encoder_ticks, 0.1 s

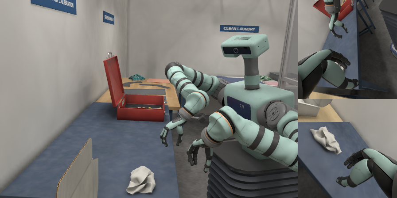R joints 122 24 -91 101 104 -101 145, 464 78 107, 0 1 -100, 99 -15 0, 34, tips 12 16 104, 18 63 105, 3 63 106. L joints 39 78 -7 105 142 -100 -10, 453 313 128, 0 0 -100, -28 96 0, 41, tips 12 -12 104, 18 -66 105, 3 -66 105. Torso joints 190. Base. Camera 827 1036 528, -25 -94 -23, -97 25 4
3433,2325,1015,3196,3236,901,3694,34,12,16,104,18,63,105,3,63,106,2487,2935,1973,3248,3660,905,1936,41,12,-12,104,18,-66,105,3,-66,105,190,0,0,2048

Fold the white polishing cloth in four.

3434,2327,1015,3200,3236,901,3696,34,12,16,104,18,62,105,3,62,106,2486,2937,1975,3250,3661,906,1937,40,12,-12,104,18,-66,105,3,-66,105,190,0,0,2047
